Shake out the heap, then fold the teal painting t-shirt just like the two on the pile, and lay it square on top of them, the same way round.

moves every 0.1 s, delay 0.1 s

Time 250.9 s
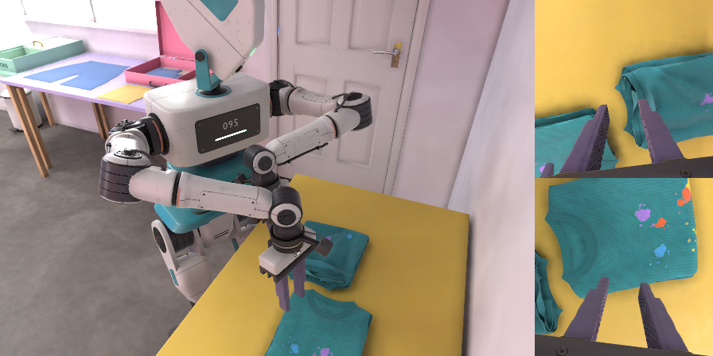C532 R512674399507600500432505427040e434591401 L511674442526596493543495590040e555597488

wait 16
R497500500500493500500 L506499509499496500500
R494499500499487500500 L512499518499492501500
R493499500499485499500 L514498521499491501500
R493499500499484499500 L513498520499492501500
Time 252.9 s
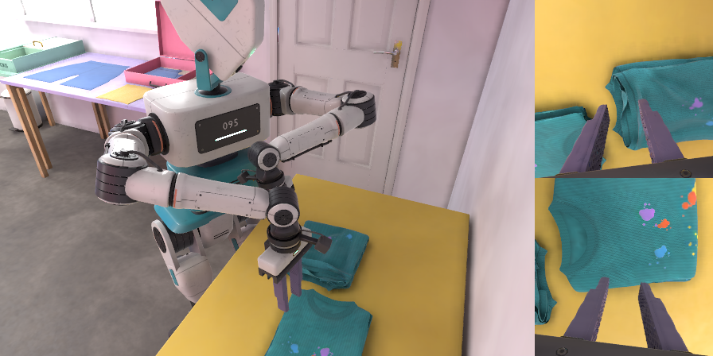C532 R511674399508600500442504419040e433592400 L514674447525597494536496593040e559597491

R493499500500484500500 L512499518499492501500
R493499501500485500500 L512499516499491501500
R494499502499485499500 L511499513499491500500
R494499502499485499500 L510499510499491500500
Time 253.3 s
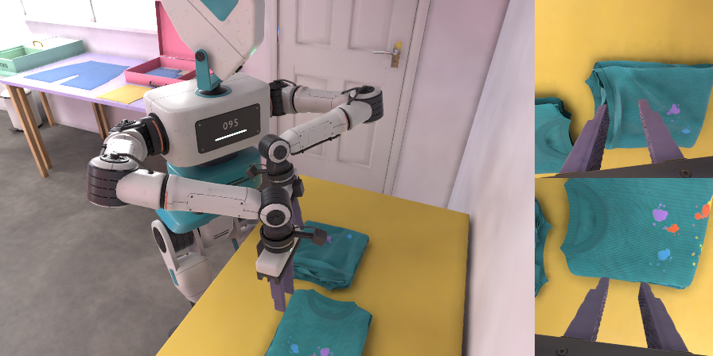C532 R508674399508600501463504407040e429592399 L520673455525597495523499597040e565596498

R494499502499484500500 L509499508498488501500
R494500502498484499500 L509500506497485501500
R495500503497484499500 L509500504497484501500
R495499503497485499500 L509500504497484500500
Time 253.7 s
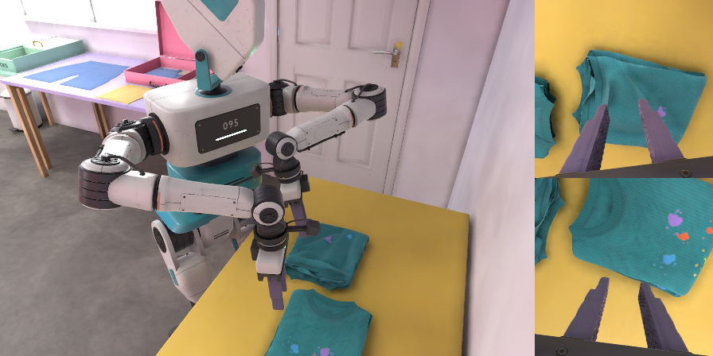C532 R505674400510600501487502401040e425593398 L524673458525597496504503600040e568596502

R495498503497484499500 L509500504497484500500
R495499503498484499500 L509500503497484501500
R495500503498484498500 L510499502497484501500
R495500504498484498500 L510499502497484500500
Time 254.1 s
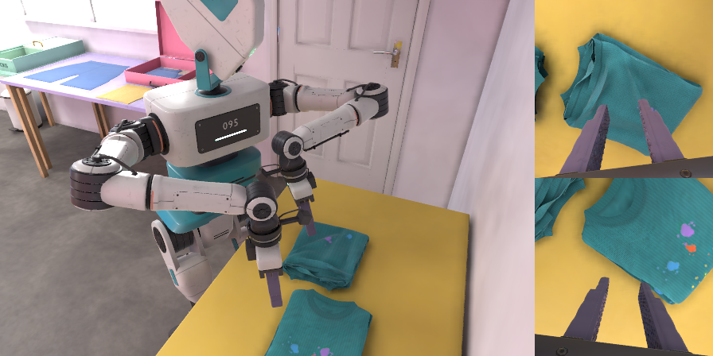C532 R503673401512599499512498401040e422593397 L528673460524597498479508597040e571597505

R495499504498484499500e493497500 L509500501496484500500
R495499504497484499500 L510500501496484500500
R495500504497484499500 L510500501497484501500
R496500504498485499500 L510499500497484501500
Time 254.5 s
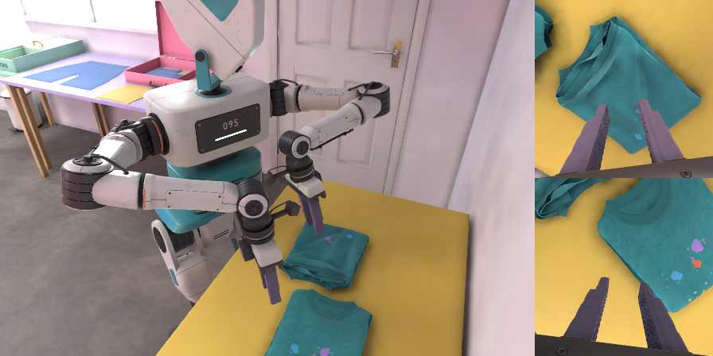C532 R501673403514599498536493407040e418592397 L532673460525597499455513589040e573597509

R496500504498485499500 L509499500497484500500
R496499504497484499500 L509500499497484500500e502498504
R496499504497484499500 L509500499496484501500e502497506
R496500504498484499500 L508500499496484501500
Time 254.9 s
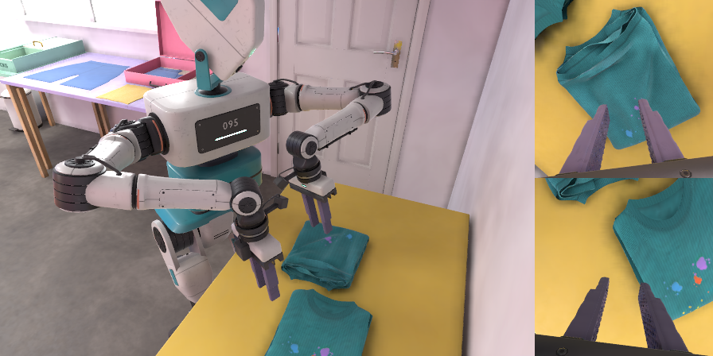C532 R499672404517599498557489419040e415593397 L536672460524597500435516574040e574598511

R497500504498484499500 L507500499497485500500
R497500504498484499500 L507500498497485500500
R497500504497484499500 L507500497497484500500
R498500505496484499500 L507500497497484500500
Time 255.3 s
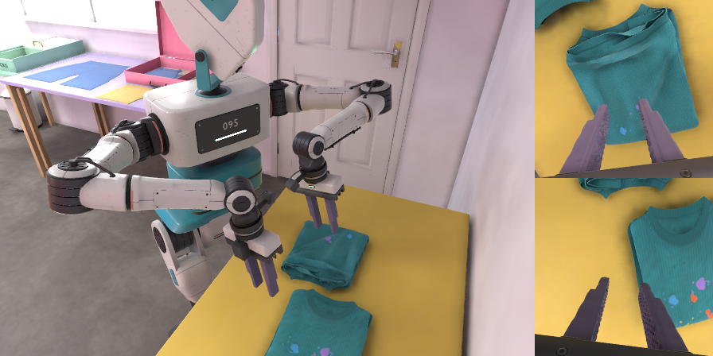C532 R497672406519598499575485436040e412594396 L539672460523597501419519555040e575597513

R499500506496485498500 L507501498497485500500
R499501508497485498500 L507501498497485499500
R499501509497484499500e497498500 L507500497497484499500
R500500510496484499500e500496501 L508500497497485500500
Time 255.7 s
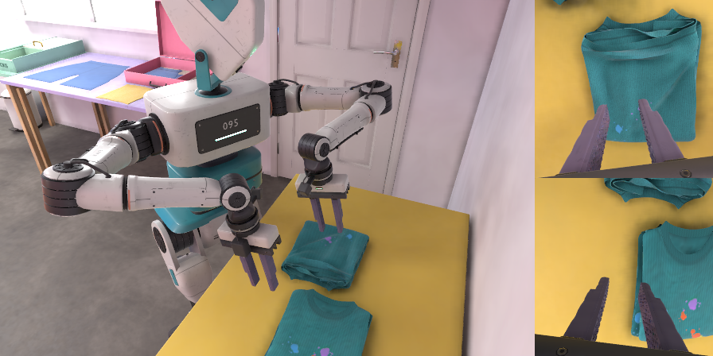C532 R497673409522598498588480457040e409595396 L542673458524597502408522533040e575598514

R501500511496484499500 L508501497497485500500
R502501512496484499500 L507501497497484499500
R502501513496484499500 L507500497497485499500
R502501514497484499500 L508501497497485499500
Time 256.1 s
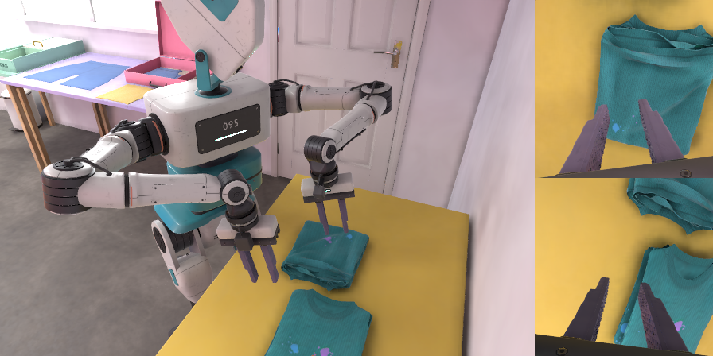C532 R497673414524597497595476481040e410594396 L546673457524597503403523509040e576599514

R503501515497484499500 L508501497496484499500
R503501514496485499500 L507501497497485500500
R503501515496485498500 L507501497497485500500
R504501516497484498500 L506501498497484499500
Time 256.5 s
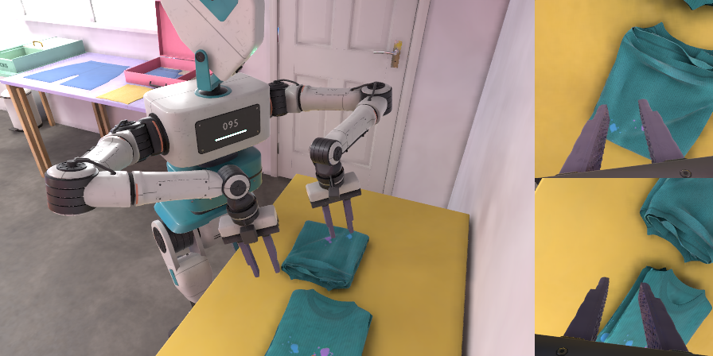C532 R498673421526596498596474506040e411594396 L549673456523597504404524485040e576599515

R505502517497484499500 L506501498497484499500
R506501516496484499500e510496501 L506502497497485500500
R506501516496484499500 L506502497497485500500
R505501517496484499500 L505501498497485499500
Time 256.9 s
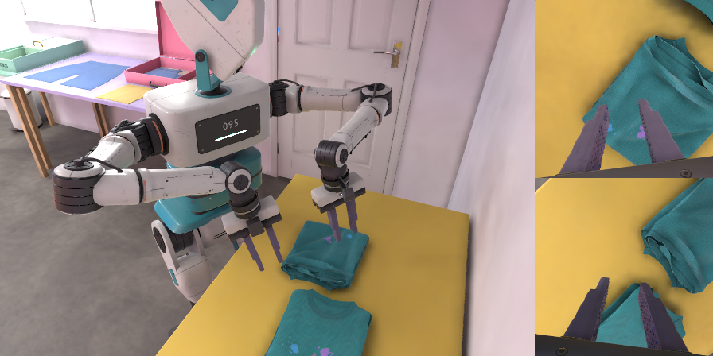C532 R501674428529596499591473532040e414594396 L552674455523597505411523461040e576600515

R506502517497484499500 L504501498497485499500
R507502517497484498500 L504502498497485500500
R507502516496485498500 L504502499497484500500e500499500
R507502516496485499503 L503502499497485499503e500498500
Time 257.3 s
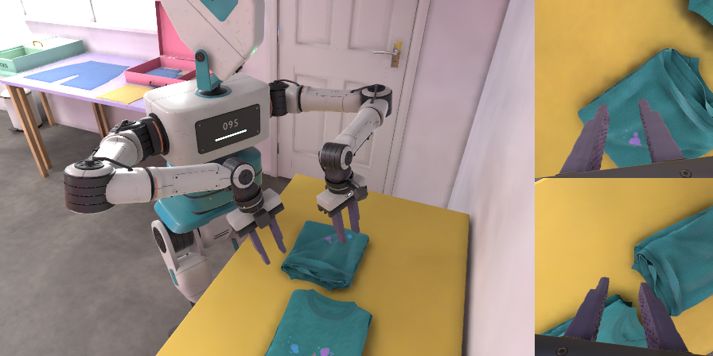C532 R504675436531595501578474557040e420594397 L554675454522597507425521437040e576601515

R508502516496487499500 L503502498497488499500
R509503516497489499506 L502502498498490499506
R510503517497490499500 L502503498498491499500
R512503517497490498500 L502504497498492499500
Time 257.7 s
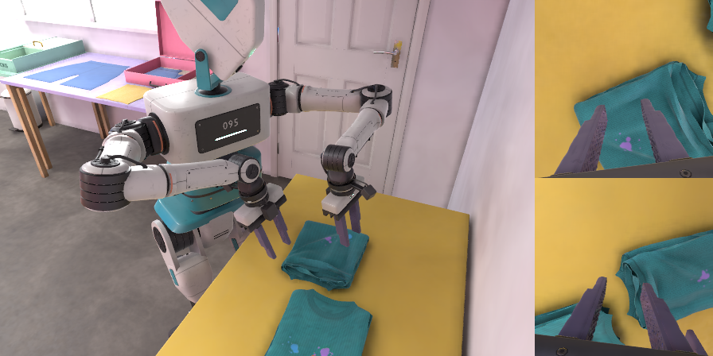C532 R507676443532595502567476570046e426594398 L555676453522597507436520426046e576601514

R513504518496490498500 L501504497498492499500
R514505518496490499505 L500505497499491499505
R514505519497490499500 L500505497499491499500
R515505520497490499503 L501505497498492499503
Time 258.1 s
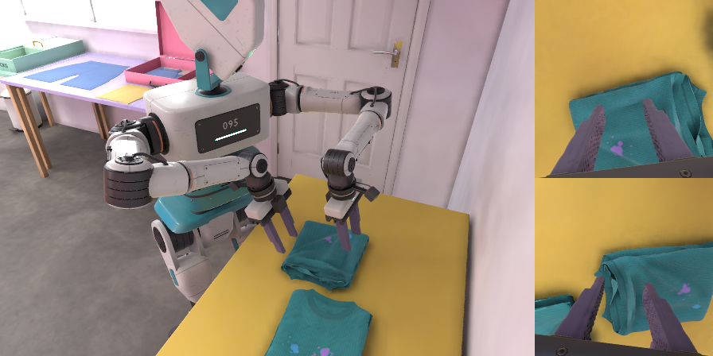C532 R513678452534594502553479582051e438594401 L555678452523597508448519417051e575602512

R516505520497490499500e525499511 L500505496498492499500
R515505519497491499500 L500506497498492500500
R509503511498494499500 L500504498499495500500
R502501504499498499500
